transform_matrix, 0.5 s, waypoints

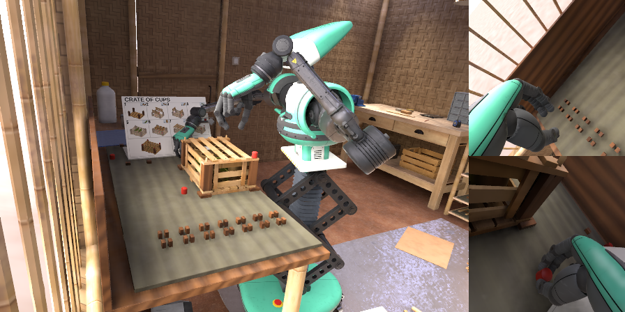R 521 -205 30, 1 1 -100, 68 73 2, 12, tips 16 34 124, 24 61 125, 5 62 124, -10 40 59, -21 39 54. L 388 407 333, 0 0 -100, -100 1 0, 25, tips 15 -27 125, 23 -67 125, 7 -66 126, -10 -40 66, -21 -39 59. Base. Camera 507 1180 512, -15 -93 -32, -99 14 8
right matrix: -0.731 0.682 0.012 0.521 0.682 0.731 0.013 -0.205 0.000 0.018 -1.000 0.030; gripper: 0.012; thumb: 0.016 0.034 0.124; index: 0.024 0.061 0.125; middle: 0.005 0.062 0.124; ring: -0.010 0.040 0.059; little: -0.021 0.039 0.054
left matrix: -0.007 -1.000 -0.003 0.388 -1.000 0.007 0.005 0.407 -0.005 0.003 -1.000 0.333; gripper: 0.025; thumb: 0.015 -0.027 0.125; index: 0.023 -0.067 0.125; middle: 0.007 -0.066 0.126; ring: -0.010 -0.040 0.066; little: -0.021 -0.039 0.059
base: 0.000 0.000 0.000

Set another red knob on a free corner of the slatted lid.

right matrix: -0.765 0.644 0.012 0.512 0.644 0.765 0.014 -0.203 -0.001 0.018 -1.000 0.077; gripper: 0.000; thumb: 0.017 0.050 0.118; index: 0.023 0.052 0.122; middle: 0.005 0.055 0.122; ring: -0.011 0.042 0.057; little: -0.021 0.040 0.052
left matrix: -0.007 -1.000 -0.003 0.388 -1.000 0.007 0.005 0.407 -0.004 0.003 -1.000 0.333; gripper: 0.024
